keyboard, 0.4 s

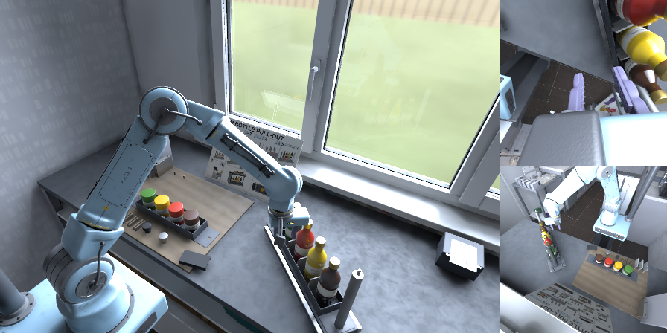R 90 656 573, 0 100 0, 99 0 11, 39. Base. Camera 886, 1 58 81, 100 -1 0

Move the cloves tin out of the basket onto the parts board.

> a89 f29 w55 q2
